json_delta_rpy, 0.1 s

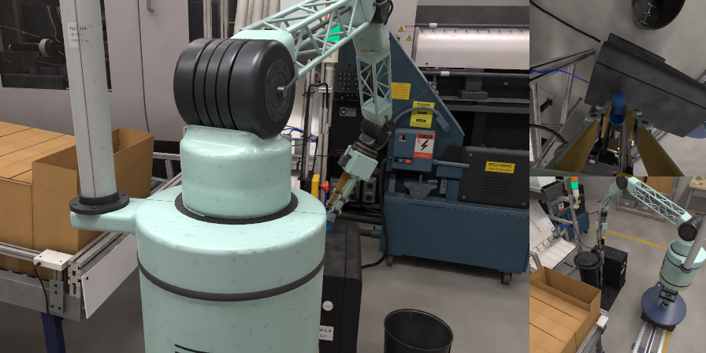R 859 -143 677, -10 41 -91, -97 -25 0, 32. Base. Camera -623 -155 1268, 94 16 -30, 17 -98 2

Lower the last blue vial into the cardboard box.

{"arm": {"position": {"x": 0.1, "y": -0.7, "z": 3.5}, "grip": 0.00}}
